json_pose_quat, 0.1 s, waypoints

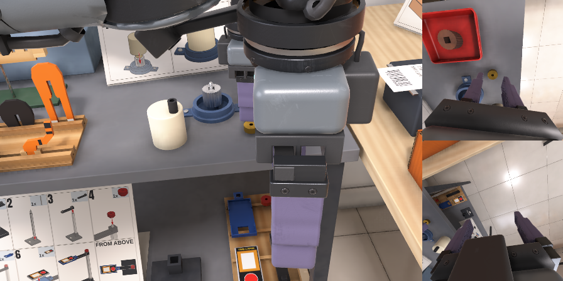R 519 -129 179, 0 0 -100, 0 -100 0, 94. L 473 206 52, 0 0 -100, -11 -99 0, 42. Base. Camera 503 -359 409, -14 79 -60, 99 12 -8
{"right": {"position": [0.519, -0.129, 0.179], "rotation": [0.001, 1.000, 0.000, 0.001], "gripper": 0.094}, "left": {"position": [0.473, 0.206, 0.052], "rotation": [0.000, -0.998, 0.057, 0.001], "gripper": 0.042}, "base": [0.000, 0.000, 0.000]}

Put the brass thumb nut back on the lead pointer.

{"right": {"rotation": [0.000, 1.000, 0.000, 0.000]}, "left": {"position": [0.472, 0.206, 0.044], "rotation": [-0.001, -0.998, 0.063, -0.002]}, "base": [0.001, 0.000, 0.000]}
